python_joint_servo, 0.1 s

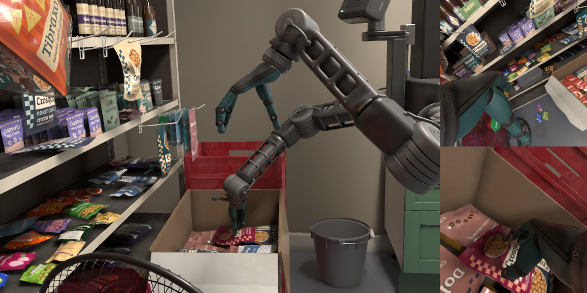R joints 80 35 -120 68 -115 78 -43, 584 -387 463, 0 -1 -100, -1 -100 1, 70, tips 15 5 124, 21 89 125, 4 89 125, -12 90 122. L joints 90 65 -48 109 78 -102 37, 500 332 981, 0 0 -100, -100 0 0, 96, tips 15 12 123, 21 -106 124, 4 -106 125, -13 -107 122. Torso joints 135. Base. Camera 475 1376 1159, 8 -97 -21, -100 -8 -5
right.servo_j([1.395, 0.604, -2.102, 1.179, -2.003, 1.367, -0.753])
right.gripper.move(0.070)
right.move_thumb(0.015, 0.005, 0.124)
right.move_index(0.021, 0.089, 0.125)
right.move_middle(0.004, 0.089, 0.125)
right.move_ring(-0.012, 0.090, 0.122)
left.servo_j([1.563, 1.128, -0.837, 1.898, 1.359, -1.774, 0.650])
left.gripper.move(0.096)
left.move_thumb(0.015, 0.012, 0.123)
left.move_index(0.021, -0.106, 0.124)
left.move_middle(0.004, -0.106, 0.125)
left.move_ring(-0.013, -0.107, 0.122)
torso.move(0.135)
base.move(0.000, 0.000, 0.000)

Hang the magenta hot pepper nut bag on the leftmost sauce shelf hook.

right.servo_j([1.383, 0.595, -2.102, 1.162, -2.004, 1.357, -0.754])
